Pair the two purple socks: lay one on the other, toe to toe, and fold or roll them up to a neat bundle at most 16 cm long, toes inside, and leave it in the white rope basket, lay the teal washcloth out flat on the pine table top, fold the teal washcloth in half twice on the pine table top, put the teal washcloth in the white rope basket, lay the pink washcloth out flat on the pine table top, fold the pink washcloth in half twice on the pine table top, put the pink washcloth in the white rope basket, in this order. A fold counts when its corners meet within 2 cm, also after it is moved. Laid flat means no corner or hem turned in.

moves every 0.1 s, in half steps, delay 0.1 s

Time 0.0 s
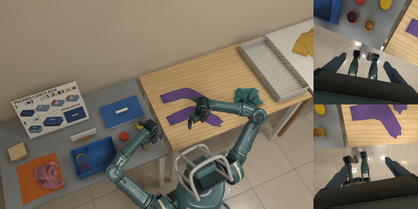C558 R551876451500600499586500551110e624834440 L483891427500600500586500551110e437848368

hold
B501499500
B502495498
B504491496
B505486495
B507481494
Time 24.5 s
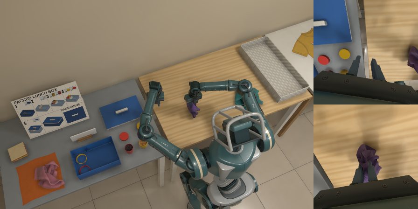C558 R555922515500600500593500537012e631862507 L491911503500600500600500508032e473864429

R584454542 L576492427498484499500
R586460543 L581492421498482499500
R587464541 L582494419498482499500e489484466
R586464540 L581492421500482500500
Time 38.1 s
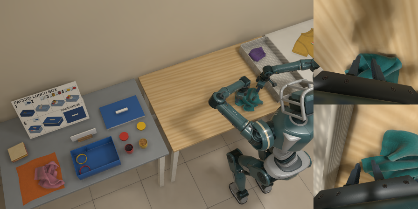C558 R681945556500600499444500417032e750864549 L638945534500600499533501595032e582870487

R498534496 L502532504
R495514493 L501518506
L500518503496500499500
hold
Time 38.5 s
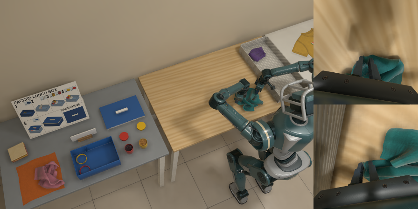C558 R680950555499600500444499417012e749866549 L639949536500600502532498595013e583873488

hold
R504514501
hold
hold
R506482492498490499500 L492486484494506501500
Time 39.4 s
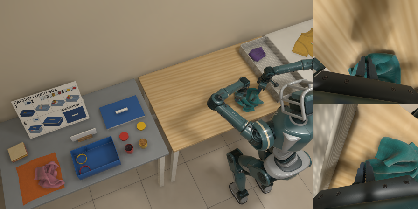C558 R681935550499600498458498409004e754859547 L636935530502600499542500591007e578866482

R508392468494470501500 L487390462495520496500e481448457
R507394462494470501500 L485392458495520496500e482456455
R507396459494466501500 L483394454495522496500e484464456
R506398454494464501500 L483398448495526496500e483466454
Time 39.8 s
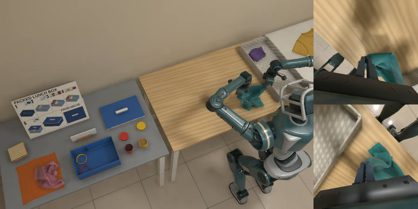C558 R683912543498600495479495402004e758850543 L632912521504600496554501584007e574857472

R507400449494462501500 L484402444495526496500
R506404444494458498500 L483404438495528496500
R504406440494456498500 L481406434495530496500
R503410438494458498500 L481408434494530498500
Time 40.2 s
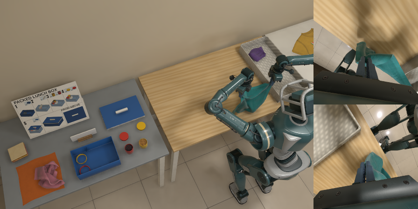C558 R684892532501600491508491401004e758843539 L629892508505600493570501571007e571851462

R503414441493458499500 L480412438494528498500e495476461
R499438463496462499500 L477438459497526500500e496482469
R489474491503470500500 L473474489502520501500e497488475
R478524531510482503500 L469522529508512503500e496500489
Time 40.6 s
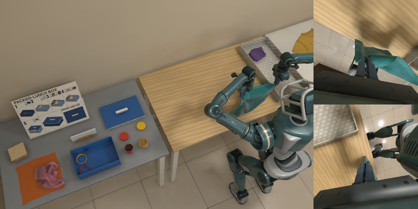C558 R683879524504599490534490407004e754839537 L624879500504599491582502558007e570848455

R473562560513494506500 L468562559513504506500e495516503
R470582576513498506500e491532521 L469584575515500507500e494530518
R469584578512500504500e488532521 L469584578513500506500e494534526
R469584575509500505500e483536522 L470584576509500505500e496534530
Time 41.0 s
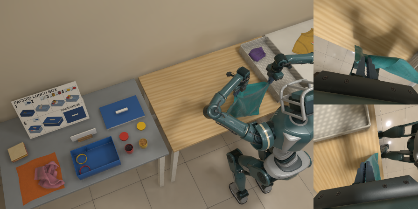C558 R677893538501600499537499407004e751845541 L617893514500600499583500556007e568853458

R469584575508500503500 L470584576508500503500e499536533
R467584576508500503500 L469586578506500502500e503536535
R467584576 L467586576506500502500
R469584575505500504500 L469586575506500502500
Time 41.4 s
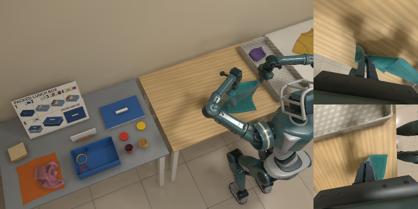C558 R671911553499600503537503407004e746853546 L611911529499600503583500556007e569860465

R469584575505500504500 L470584576506500502500
R469582575505500504500 L470584573
R469584575506500502500 L470584573506500502500
R469584575508502503500 L469586575506500502500
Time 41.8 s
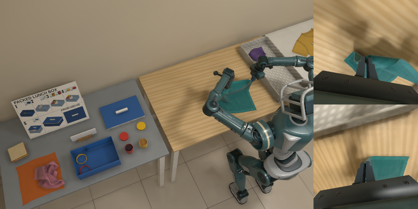C558 R666926567498600505537505407004e741861549 L606926542498600505583499556007e571866472

R469584575508502503500 L470584576508500503500
R467580576509500505500 L469582578510500503500
R467572576513500506500 L469572578513500506500
R470548573513500506500 L470548573513500506500
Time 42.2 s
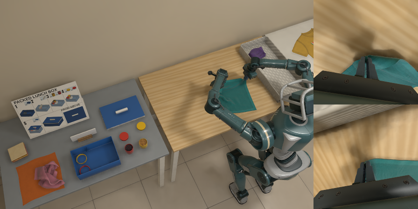C558 R659945584496599511537512408004e729875550 L598945560495599511583498556007e578878483

R473518566511500506536 L475520564510500503533
R477486551 L477488533
R485464532502498501538 L478466498503502500532
R498440496500486500500 L492440471
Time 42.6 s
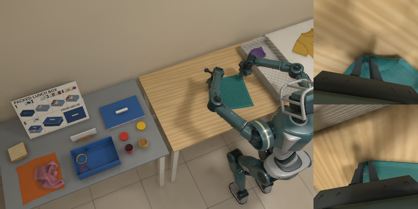C558 R655946595494599516537517409020e722878549 L594946568494599515583496556026e581880487

R511424463498470499529 L513426454498504499523
R525432436497456498500e561446507 L532430441496506499500
R531446420495446496519 L539446429494508498514
R532456411494440495500 L544456422492508497500
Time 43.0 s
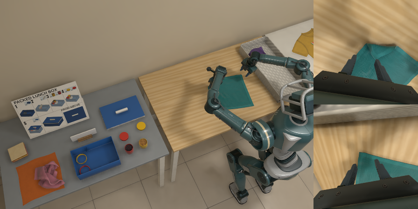C558 R657932586491599512558515420056e728870549 L597932558495599514585497553057e575873480

R532456408495438493510 L545456421492508497509
R532458411495440493500 L544456422491508498500
R532456408495440493508 L543456420491508498508e486472466
R532456408495440493500 L543456420491508498500e486472463
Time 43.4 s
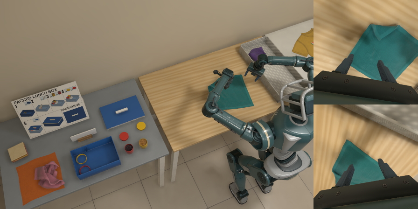C558 R665922565491600505589510456078e743863549 L607922539497600509588498547078e569866469

R534456409496438492509 L543456420492508497509e487476464
R532456408496438492500 L544456422492508497500e491478470
R532456408499440492509 L544456422491508498508
R532456411499440492500 L544456422491508498500
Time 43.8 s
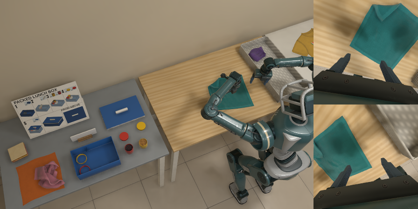C558 R671912546495600501600505499095e748858547 L616912522499600505591499542095e567861462

R531458412499442492505 L543458424494508498505
R527464424499452494500e505476491 L535464436494508498500
R520474442501462496500e502478491 L527472453494506498500
R512486469500478497500 L517484472
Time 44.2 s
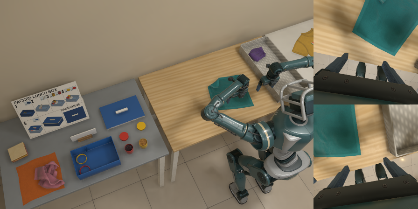C558 R677905530499600501594501534100e750853545 L623905509500600501593500537100e566858459

R503496490
hold
hold
R491520498500504500488 L483522509499506502488
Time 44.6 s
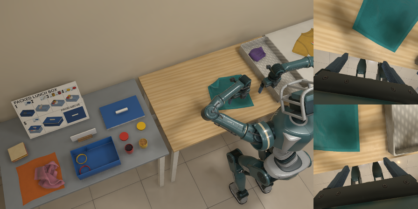C558 R677904529500600500593500537100e750853545 L624904508500600500593500537100e567858458

R482542496500508500470 L464544517500512500471
R474564494500512500500 L446562523500516500500
R469570494500514500466 L439568526500520500466e483534479
R469574494500514500500 L438574527500522500500
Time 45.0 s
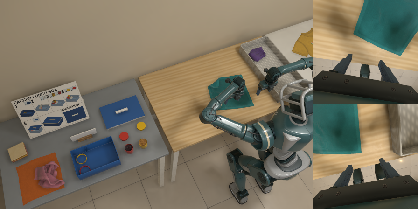C558 R672916528500600500595500530069e744857547 L614915512500600500596500526069e564865456

R469574494500512500468 L436574529500520500468
R469574494500512500500 L438576527500520500500
R474574494500512500481e465528505 L444574525502518501481
R480572497499510502500 L458572518502514501500
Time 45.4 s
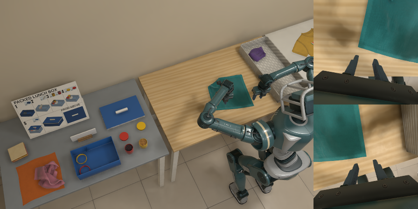C558 R666931527501600500598499521033e736864549 L601931518500600500599500512033e562872453

R487570497 L473568512502508501500
R494564498502502501500 L488564506500504500500
R500560500 L496560502
R500554500 L500554500
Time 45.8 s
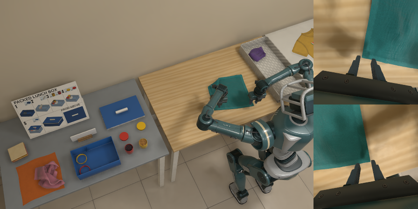C558 R664944526500600500598500519032e733869550 L598943519500600500600500508032e561877454

R500548500500500500468 L501548498502500501468
R494528501 L504528501
R493514499 L507514501e502498507
R496514499
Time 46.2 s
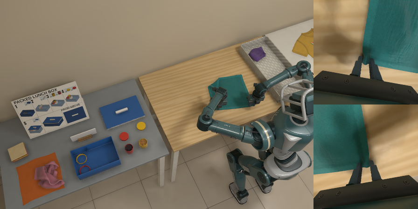C558 R663950526499600501598501519015e731874550 L599950520501600501600499507013e562879455

L496514499
hold
hold
R502486520502498497500 L494488511500496503500
